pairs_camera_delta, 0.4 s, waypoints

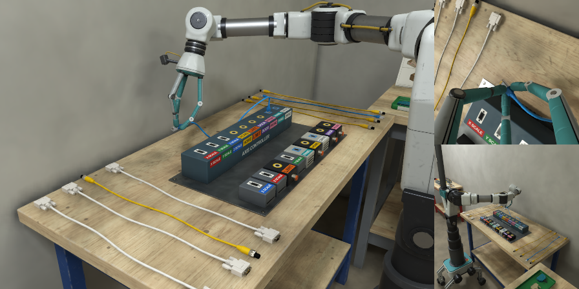R -111 -61 1129, -23 97 10, 57 5 82, 8, tips 0 -7 200, 12 7 203, -10 4 204. Base. Camera 532, 0 -91 -41

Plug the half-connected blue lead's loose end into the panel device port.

position x=+97 y=-23 z=-16 rotation rx=+18.2 ry=+6.6 rz=-17.2 grip=-8 thumb thumb_x=+0 thumb_y=+0 thumb_z=+0 index index_x=-8 index_y=-3 index_z=-3 middle middle_x=+8 middle_y=-1 middle_z=-2 | base forward=+0 left=+0 turn_left=+0.0
